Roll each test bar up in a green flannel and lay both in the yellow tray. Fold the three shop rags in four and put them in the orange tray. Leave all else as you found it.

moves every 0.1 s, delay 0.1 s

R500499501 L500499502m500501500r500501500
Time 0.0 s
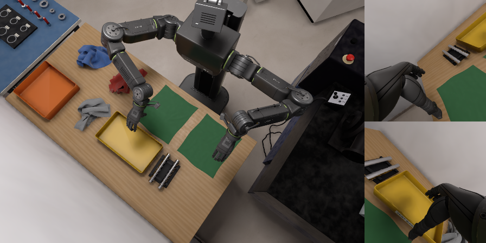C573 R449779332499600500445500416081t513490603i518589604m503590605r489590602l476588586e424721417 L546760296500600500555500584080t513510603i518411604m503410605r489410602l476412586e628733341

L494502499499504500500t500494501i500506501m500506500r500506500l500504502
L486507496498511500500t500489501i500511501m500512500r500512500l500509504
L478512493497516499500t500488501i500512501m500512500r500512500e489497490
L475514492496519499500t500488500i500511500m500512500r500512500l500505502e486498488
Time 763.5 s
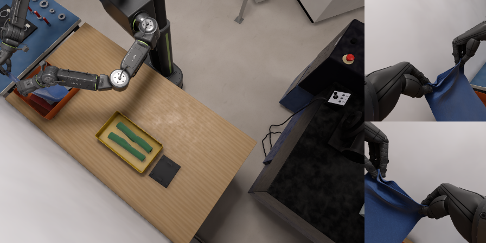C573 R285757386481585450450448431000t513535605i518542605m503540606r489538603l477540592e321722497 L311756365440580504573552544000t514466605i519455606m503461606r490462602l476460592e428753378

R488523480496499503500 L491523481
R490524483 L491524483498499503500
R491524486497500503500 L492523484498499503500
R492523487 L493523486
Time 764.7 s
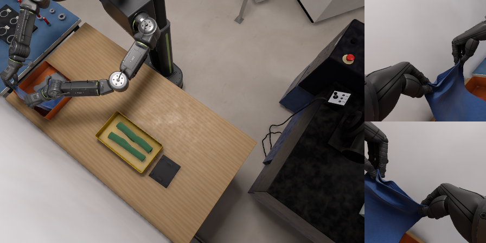C573 R283776380483586452449451429000t513535605i518542606m503540606r489538603l477540592e321734488 L309775360443582505574549546000t514466605i519455606m503461606r490462602l476460592e425760380

R517508523510499493500e497489512 L518508522506500490500
R518511523509499494500e495495514 L519511522506500490500
R518513523509499494500e494500515 L519513523505500490500
R519515523509499494500e494502514 L519514522505500491500
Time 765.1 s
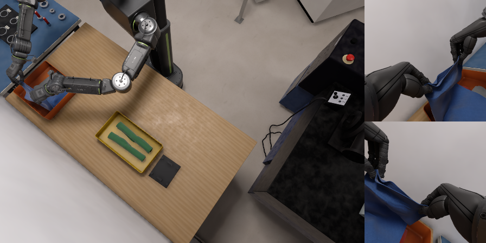C573 R289780388491593463446464423000t513535605i518542606m503540606r489538603l477540592e320729494 L316779369453588512579535550000t514466605i519455606m503461606r490462602l476460592e430760378

R517516522508499495500 L519516522505500492500
R517519521507499495500 L518519520505499492500
R516520520507499496500 L517521519504499493500
R514520518506500496500 L516520518504500493500
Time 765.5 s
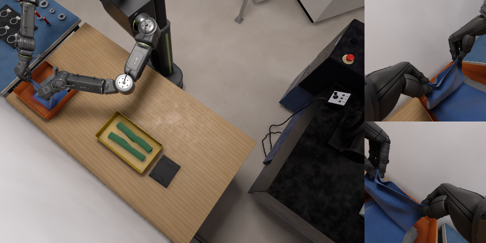C573 R294786394497595470445473421000t513535605i518542606m503540606r489538603l477540592e318730498 L321785375460590516581527552000t514466605i519455606m503461606r490462602l476460592e433762377

R510514513505500497500 L512514512
hold
hold
L502500501
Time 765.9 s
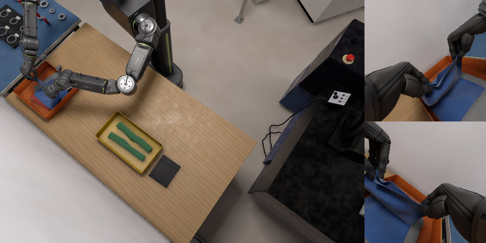C573 R298790398500597475445479419000t513535605i518542606m503540606r489538603l477540592e317730500 L325789379464592519582521553000t514466605i519455606m503461606r490462602l476460592e435764376

hold
hold
R503507505501501500500 L503504503499501497500
R505514509503502500500 L503510507498502496500
R507520511504503499500 L504514509498504494500
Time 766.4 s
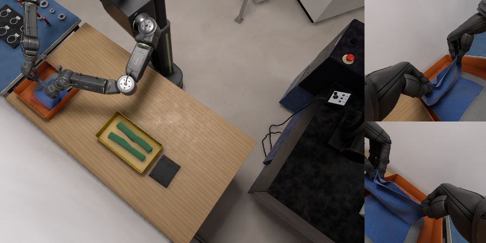C573 R298793399500597476444480420000t513535605i518542606m503540606r489538603l477540592e317731501 L325791380467592518583520552000t514466605i519455606m503461606r490462602l476460592e434764377

R507521512504503499500e499506498 L504515510498504494500
R508521512504503499500e499506498 L504515510497504494500
R508521512504503499500e500504496 L504515510497504494500
R508520510504503499500e500505497 L504514509497504494500
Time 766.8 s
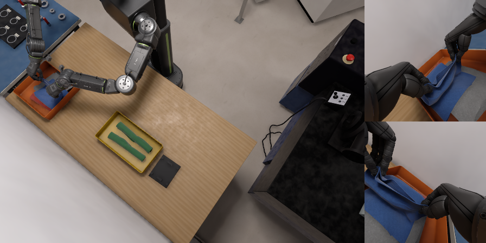C573 R300799403500598480441484421000t513535605i518542606m503540606r489538603l477540592e317733501 L326796383473595517586516548000t514466605i519455606m503461606r490462602l476460592e433765377

R507519509504502499500e500507495 L503513508497504495500
R506519508504502499500 L502512507497504495500
R505518508503502500500 L502511507497503495500
R505517507503502499500 L502511507497503495500
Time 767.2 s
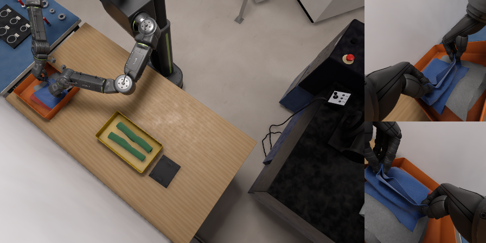C573 R302807406501599485438489422000t514535605i518542606m503540606r489538603l477540592e316735500 L327801386480597515590512543000t514466605i519455606m503461606r490462602l476460592e431766378

R505516507503502499500 L502511506497503496500
R504511505 L502507504498502497500
hold
L501500501
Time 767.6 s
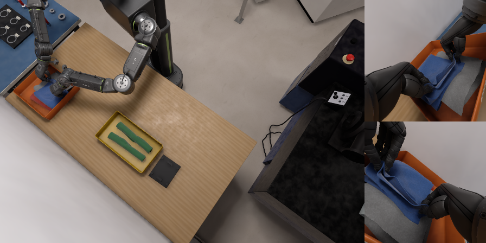C573 R304811407501599487437491423000t514535605i518542606m503540606r489538603l477540592e316737500 L327804387484598513591509540000t514466605i519455606m503461606r490462602l476460592e430766379

Rt505538475
hold
hold
R501500502499500502500 L503499502498500503500
R502499503497500503500 L504499504497499506500
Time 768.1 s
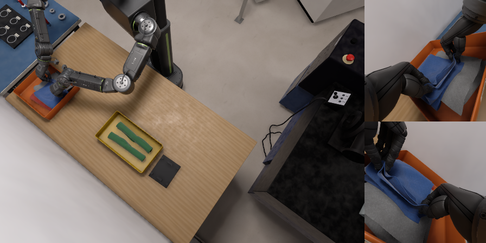C573 R304811408501599487437491423000t514535605i518542606m503540606r489538603l477540592e316737500 L327804387484598513591509540000t514466605i519455606m503461606r490462602l476460592e430766379

R502499504496500504500 L506499506496499509500
R502498504496500504500 L506499506495499510500e512507497
R502498503496500503500 L506499506495499510500
R502497503495500503500 L505499506495498510500
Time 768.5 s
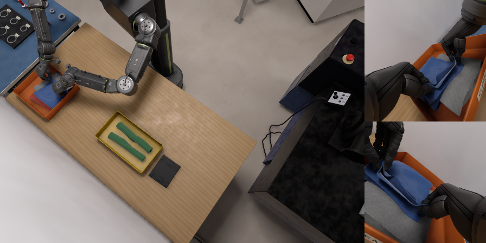C573 R304811409497598483437485424000t514535605i518542606m503540606r489538603l477540592e315739503 L328804389473596506589522541000t514466605i519455606m503461606r490462602l476460592e435769378

R502498503495500504500 L506500506496498510500
R502498504495500504500 L506499506496498510500
R502498504495500504500 L506499506496499510500
R502497503496500504500 L505499506496499509500
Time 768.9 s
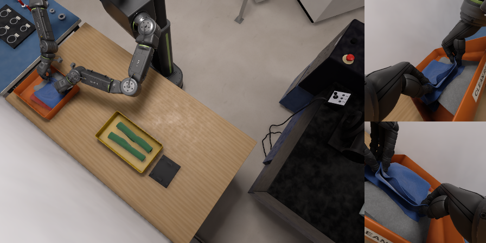C573 R304810409492597477438477425000t514535605i518542606m503540606r489538603l477540592e314741506 L329804391461592501584535541000t514466605i519455606m503461606r490462602l476460592e439774378

L504499505497499507500
L502499503
R501499501499500500500
hold
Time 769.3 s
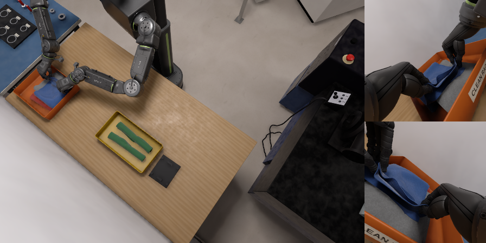C573 R304810410490596475439474425000t514535605i518542606m503540606r489538603l477540592e314742507 L330804391456590498582541541000t514466605i519455606m503461606r490462602l476460592e441776378

hold
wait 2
R501499501501500500500t504535479i497480490m501490494r500502500l500502500 L502499501500500499500t503465479i497522489m501509494r499498500l500499500
R501499501501500499500t502517491i499495497m500501497r499509501l498507501 L502499502500500498500t501483491i498509495m500498498r499491501l499493501
R501499501502500499500t499494499i499509500m500509498r499516500l499515501 L503499502501499497500t499505499i499493499m500486499r499483500l499484501
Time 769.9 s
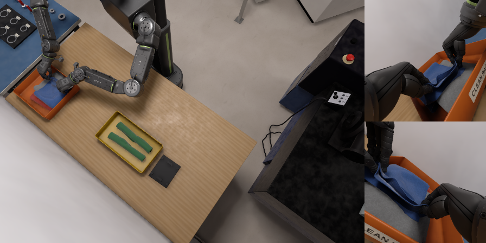C573 R304810410491596475439475425000t514535605i518543606m504541606r489539603l477541592e314742507 L330804392457590498582540541000t514466605i518455606m504461606r489461602l476459592e440776378

R502499502502500498500t499486500i499514500m500513500r499516500l500516500 L503499502t498513500i499490499m500484500r500483500l500483500
R502499502502500498500t499483500i499515499m500514500r501511500 L503499502501499497500t498516501i500487499m500484500
R502499502502500498500i500510499m500511500r501506499 L503499502t499512501i500491500m500491500r501494500
R502499502502500498500t500496500i500503500m500505500l501503500 L502499502501499497500t500504500i500497500m500497500l501497499
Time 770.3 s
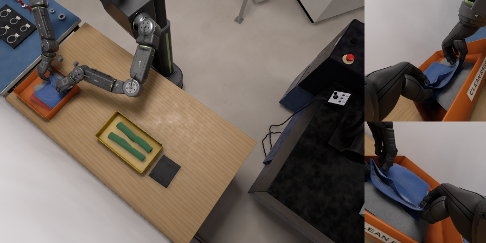C573 R305810410493597477438477425017t513525604i518555606m503553605r488556603l476556592e314741507 L331804392459591499582538542017t513475604i517445605m503445605r489444602l476443592e440775378

R502499502503500498500i500499500l501502500 L503499503502499497500
R502497503503500498500e502491496 L503498504502499497500
R503495504503500498500 L504496506502500496500e496492498
R504494505503500498500 L505496507502500495500e495490498
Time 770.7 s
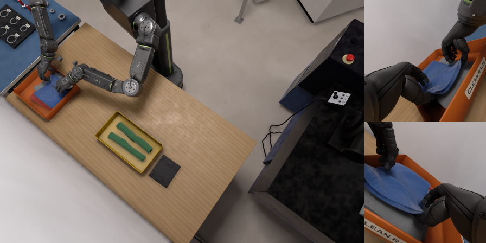C573 R305809411495598480438482424025t513521604i518558605m503558605r489558602l477559592e314738506 L332803393463593500583533544025t513480604i517442605m503442605r490442602l477440591e439774378

R505494506503500498500 L506496508503499495500
R505495506503500498500 L505495508503499495500
R504493506503500498500 L505495508503499495500
R504487507 L506490508
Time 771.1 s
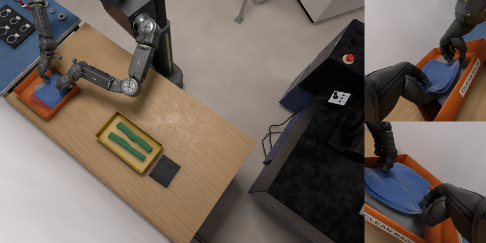C573 R307808413498599484437486424025t513521604i518558605m503558605r489558602l477560592e315736507 L333802396468595503585527546024t513479604i517442605m503442605r490442602l477440591e438771377

R503480507501500499500 L507484508
R503475507 L508480508
R504473508 L508479508
R504468511e503480513 L509475507
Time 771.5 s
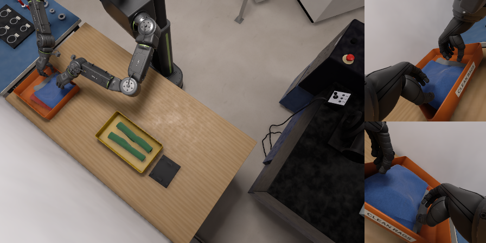C573 R307801415499599485437487423025t513521604i518558605m503558605r489558602l477560592e315731511 L335797398470595504585525546024t513479604i517442605m503442605r490442602l477440591e438769376

R503463514 L510469507
R503459516 L511465507
R503461516 L511466506
R503472511 L508476504
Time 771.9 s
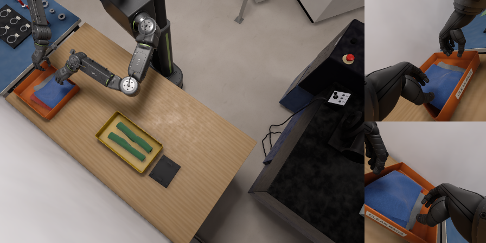C573 R308789420499599485437487423025t513521604i518558605m503558605r489558602l477560592e316724518 L339787401470595504585525546024t513479604i517442605m503442605r490442602l477440591e438764375

L504487502
R501495502
hold
hold
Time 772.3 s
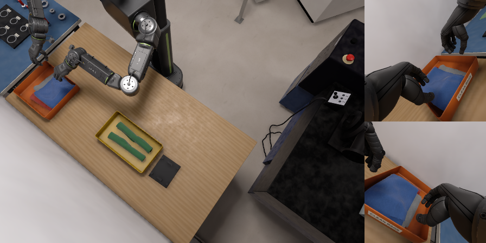C573 R309783422499599485437488423025t513521604i518558605m503558605r489558602l477560592e316723520 L340782401470595504585525546024t513479604i517442605m503442605r490442602l477440591e438762375

hold
R502501491499500502500t500505500i500496500m500495500r500496500l500496500 L511498499500502499500
R502503481499499504500 L520496496500505499500e520495493
R503505474499499505500t500505500i500496500m500495500r500496500l500495500 L527495494501507499500e528493491
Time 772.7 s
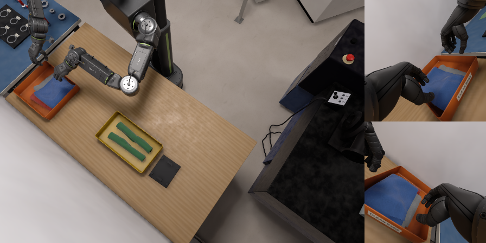C573 R309783421498599485437487423023t513522604i518557605m503557605r489557602l477559592e316723519 L341782401471596504585524546024t513479604i517442605m503442605r490442602l477440591e439762374

R503505472498499506500t500504500i500496500m500495500r500496500l500495500e503502470 L529494493501507499500
R503505472498499506500t500504500i500496500m500495500r500496500l500494500e504502470 L530493494501507499500
R502505473498499506500t500504500i500496500m500495500r500496500l500494500e504504470 L529493495501507498500
R502504473498499506500t500504500i500496500m500494500r500496500l500494500e505505470 L529494495501507498500
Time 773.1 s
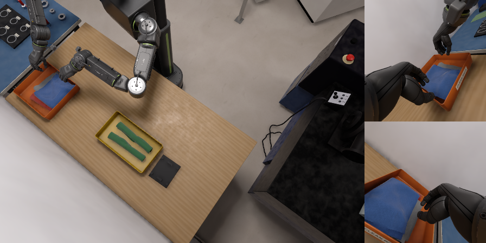C573 R309786411492598483439482423009t513528604i518551605m503549605r489551602l477551592e318723507 L351780399472596507590523538024t513479604i517442605m503442605r490442602l477440591e452759371

R503505473497500506500t500504500i500496500m500495500r500496500l500494500 L528494495501507498500
R504508474497500506500t500504500i500495500m500495500r500496500 L524495495500506499500
R505511476496500505500t500504500i500495500r500496500 L520496495500506499500
R505513478496499504500t500504500i500495500r500495500 L517497495500505499500
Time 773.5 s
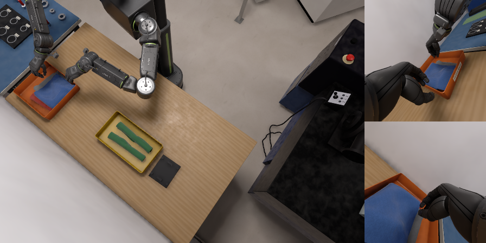C573 R310788401485597481441476423000t513533604i518546605m503543606r489546602l477545592e319726498 L360778397475596510593521531024t513479604i517442605m503442605r490442602l477440591e462758370

R505514478496499503500t500504499i500498499m500498499 L516496496501504498500
R505514478496499503500t501516493i499491496m500495497 L516496496501504498500
R505514478496500503500t504528484i499484492m501492495 L516496496500504499500
R505514479496499503500t503521490i499488495m501494497 L516497495500504499500
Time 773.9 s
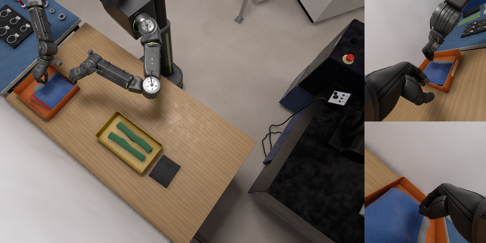C573 R311792394482596477443471424000t513536604i517544605m503541605r489542602l477544592e320730492 L365777395477597512594520527024t513479604i517442605m503442605r490442602l477440591e467757370

R505514479495499503500t502510496i500492497m500498499e507515479 L516497496500504499500
R505513479495499503500t501499500i501497499m499500500e508516478 L515496496501504499500
R505512480496500503500t500498500 L514496496500504499500
R504509486497500502500i500498499 L510497498500503499500
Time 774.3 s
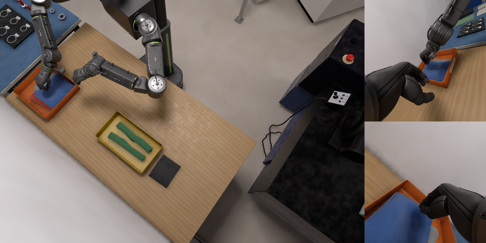C573 R312797385479594472444465425000t512539603i518545606m503541605r489542602l477544592e323736485 L371776393478597513596519522024t513479604i517442605m503442605r490442602l477440591e473756370

hold
L502499501
hold
hold
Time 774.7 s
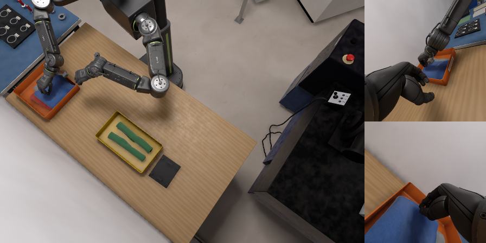C573 R313800381478593470445463425000t512537603i518544605m503541604r489542602l477544592e324739482 L373776393479597514596518520024t513479604i517442605m503442605r490442602l477440591e475755371

R498505499i500498499
R497511497
R496516495
R496517495t500502500i500497500
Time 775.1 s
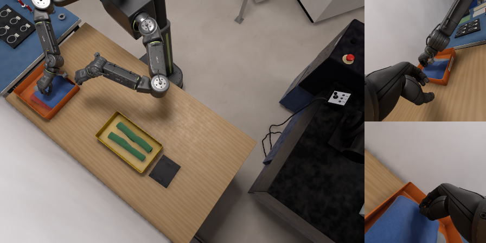C573 R313801381478593470445462425000t512537603i518544605m503541604r489542602l477544592e324740481 L373776393479597514596518520024t513479604i517442605m503442605r490442602l477440591e476755371

R497514497
R499511499i499497499
R499508500
R499507500
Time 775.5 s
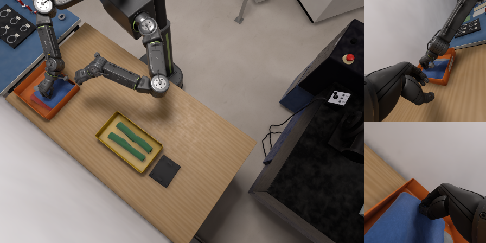C573 R312807379478593470445462425000t512537604i518544606m503541604r489542602l477544592e325745479 L373776393479597514596518520024t513479604i517442605m503442605r490442602l477440591e475755371

R498505499
R498502498m501498500r500498500l500499500
R497500497t502515493i499490496m501495498r500496500l500496500
R497499496t504528485i498483492m501491496
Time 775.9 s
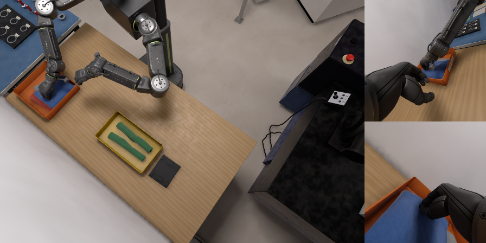C573 R311809378478593470445462425000t512537604i518544605m503541605r489542602l477544592e325746478 L373776393479597514596518520024t513479604i517442605m503442605r490442602l477440591e475755371

R497500496t506533478i498479489m501490494
R497500496t506530479
R497500497t505528480
R497499497t506527481
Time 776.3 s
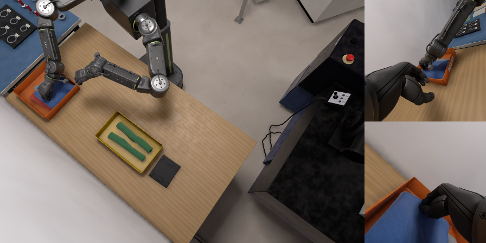C573 R310809376478593470445462425000t512543601i518542605m503540605r489538602l477540592e327747477 L373776393479597514596518520024t513479604i517442605m503442605r490442602l477440591e475755371

R497499497t506526482
R497499497e502507496
R497499496e503508497
R497499497
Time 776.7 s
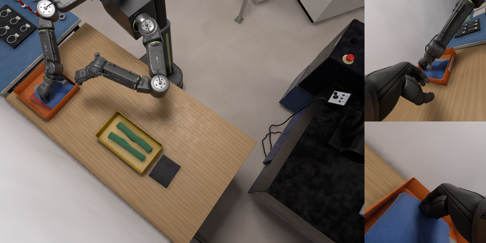C573 R309809375478593470445462425000t512544601i518542605m503540605r489538602l477540592e327748476 L373776393479597514596518520024t513479604i517442605m503442605r490442602l477440591e475755371

R498499498
R499500500
hold
hold
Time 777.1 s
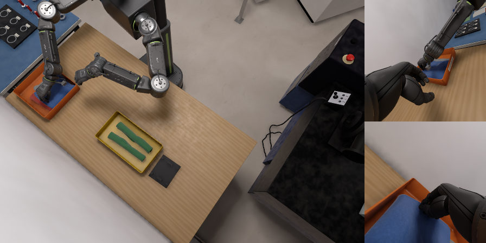C573 R308809374478593470445462425000t512545601i518542605m503540605r489538602l477540592e328749475 L373776393479597514596518520024t513479604i517442605m503442605r490442602l477440591e476755371

hold
R503496506
R507493511
R508494514
R508498513
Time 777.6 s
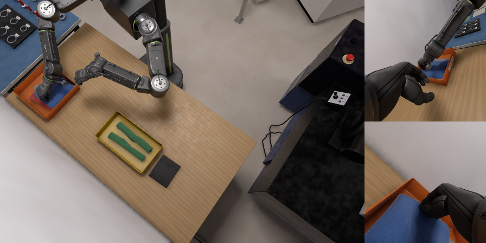C573 R309808375477593470445462426000t512545600i518542605m503540605r489538602l477540592e326748478 L373776392479597514596518520024t513479604i517442605m503442605r490442602l477440591e476755371

R507501512
R507502511
R505504508
R503505505t505519488i498485492m501494496r500504500l500504500
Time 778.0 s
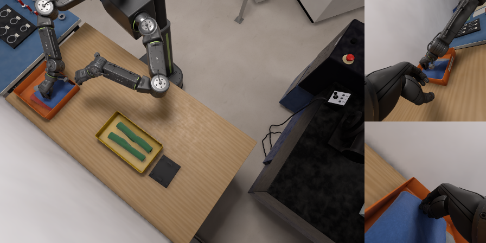C573 R311808379477593470445462426000t512545600i518542605m503540605r489538602l477540592e324748480 L373776393479597514596518520024t513479604i517442605m503442605r490442602l477440591e476755371

R501507502t503511493i499489495m501496497
R500507501t502503498i500494499m501498499
R500507501m501496499r500497500l500497500
R500506501t502514492i495491496m501493497
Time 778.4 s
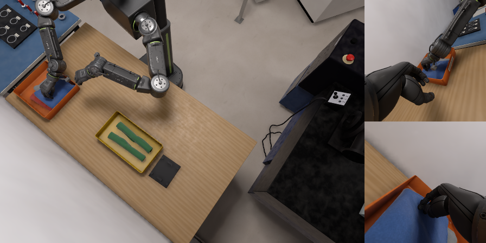C573 R312811380478593470445462425000t513546600i521540605m503540604r489542602l477544592e324750480 L373776393479597514596518520024t513479604i517442605m503442605r490442602l477440591e476755371

R499504500t505524483i496483490m501490494
R498502499t505525483i495483490
R497501497t505523484i496485491
R498500497m501490495
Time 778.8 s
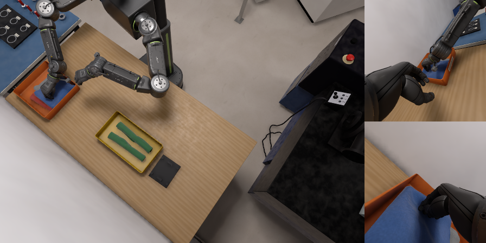C573 R311812379478593470445462426000t512549599i518536603m504538604r489538602l477540592e325751480 L373776393479597514596518520024t513479604i517442605m503442605r490442602l477440591e476755371

R498500497
R497499497t506521485e504498494
R497499497
R497499497
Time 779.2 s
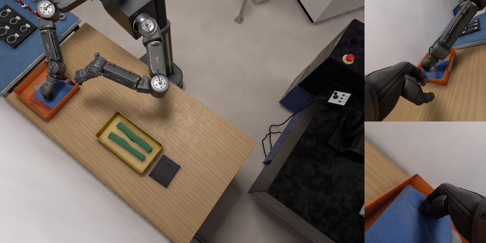C573 R310813378478593470445462425000t511550598i517536603m503538605r489538602l477540592e326751478 L373776393479597514596518520024t513479604i517442605m503442605r490442602l477440591e475755371

R497499497
R497500497
R497500497
R497500497
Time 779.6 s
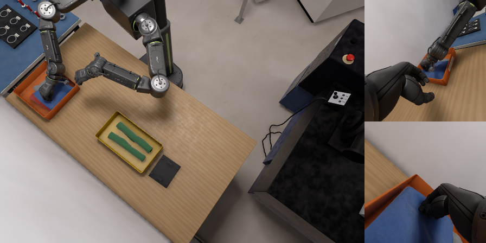C573 R309813376478593470445462425000t511550598i517536603m503538605r489538602l477540592e327751477 L373776393479597514596518520024t513479604i517442605m503442605r490442602l477440591e475755371

R498499498
hold
hold
hold
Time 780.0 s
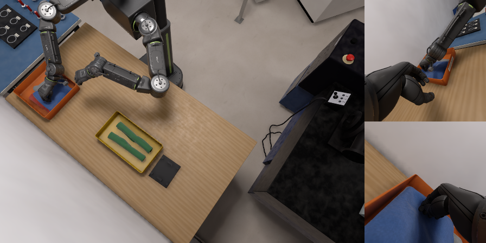C573 R308813375478593470445462425000t511550598i517536603m503538605r489538602l477540592e327751476 L373776393479597514596518520024t513479604i517442605m503442605r490442602l477440591e475755371

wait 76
R501500503
R503500505
R504500506
R504499506
R504499507
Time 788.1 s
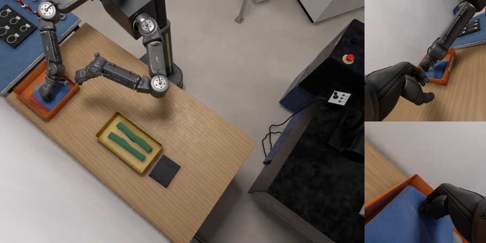C573 R310813376478593470445462425000t511550598i517536603m503539605r489538602l477540592e326751477 L373776393479597514596518520024t513479604i517442605m503442605r490442602l477440591e475755371

R503499507
R504499506
R504499506
R504499506
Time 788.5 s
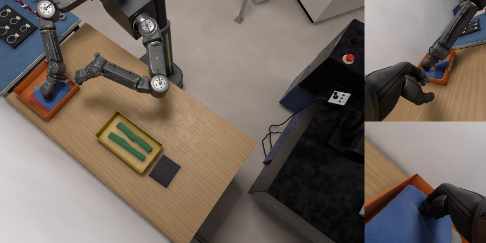C573 R311813378477593470445462425000t511550598i517536603m503539605r489538602l477540592e325751479 L373776393479597514596518520024t513479604i517442605m503442605r490442602l477440591e475755371

R504499506
R502498505
R501496503
R500495501
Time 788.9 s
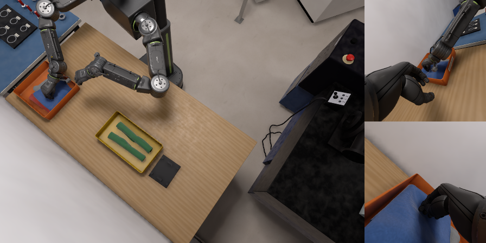C573 R312812379478593470445462426000t511550598i517536603m503539605r489538602l477540592e325751480 L373776393479597514596518520024t513479604i517442605m503442605r490442602l477440591e475755371

R500494500
R499495499
R498497498
R498499497
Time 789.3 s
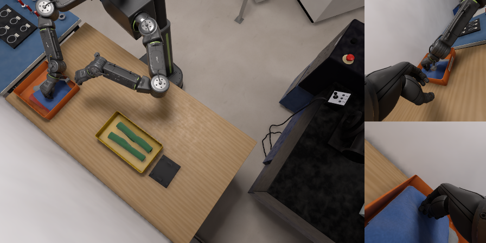C573 R311811379478593470445462426000t511550598i517536603m503539605r489538602l477540592e325750480 L373776393479597514596518520024t513479604i517442605m503442605r490442602l477440591e475755371

R498499497t504511494i499492495m501495496r500502500l500501500
R497499497t503506498i500495496m501497497r500504500l500504500
R497499498t502502501i501497497m500499498
R497499497t500496503i500500498m500500498
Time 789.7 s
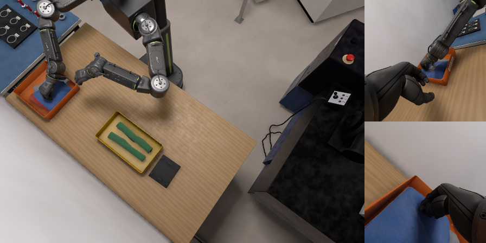C573 R310811377478593470445462425000t513550599i520536602m503539604r489541602l477543592e325750478 L373776393479597514596518520024t513479604i517442605m503442605r490442602l477440591e475755371

R497499497t499489505i499505501m500502500
R497499497
R497499497t499490504i500502501
R497499497e504499495
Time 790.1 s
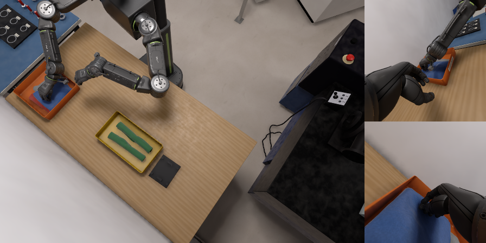C573 R309811376478593470445462425000t512548601i519540602m503540604r489542602l477544592e326751478 L373776393479597514596518520024t513479604i517442605m503442605r490442602l477440591e475755371

R497499497t498491504i501501501e505498493
R497499497e504501494
R497499497t497488504i501502501e504502495
Ri501502501m500502501
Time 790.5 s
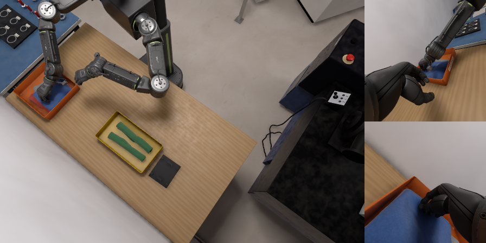C573 R308811374478593470445462425000t512548602i520540603m503540604r489542602l477544592e327750476 L373776393479597514596518520024t513479604i517442605m503442605r490442602l477440591e475755371

R499499500t499498500i500497499m500496499r500496500l500496500
Rt501512491i497489495m501492497
R500499501t503523481i497483492m502488494
Rt505523482i498484492
